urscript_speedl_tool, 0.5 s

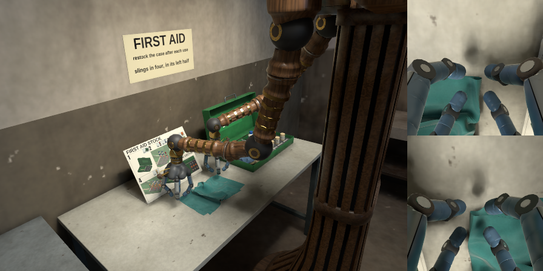R 43 827 1414, 5 100 4, 4 4 -100, 44, tips 0 -32 179, 32 0 179, 0 32 179, -33 0 179. L -172 827 1184, -4 100 -5, -100 -4 -4, 44, tips 0 32 179, 32 0 179, 0 -32 179, -32 0 179. Base. Camera 1678, -2 40 92, 100 5 0

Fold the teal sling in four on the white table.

speedl(in_tool([-0.005, 0.013, 0.047, 0.01, -0.01, 0.00]), a=5) # right
rq_move(197) # right
set_thumb([0.000, 0.000, 0.000]) # right
set_index([0.000, 0.000, 0.000]) # right
set_middle([0.000, 0.000, 0.000]) # right
set_ring([0.000, 0.000, 0.000]) # right
speedl(in_tool([-0.004, -0.010, 0.047, 0.00, 0.00, 0.00]), a=5) # left
rq_move(197) # left
set_thumb([0.000, 0.000, 0.000]) # left
set_index([0.000, 0.000, 0.000]) # left
set_middle([0.000, 0.000, 0.000]) # left
set_ring([0.000, 0.000, 0.000]) # left
set_base([0.000, 0.000, 0.000])
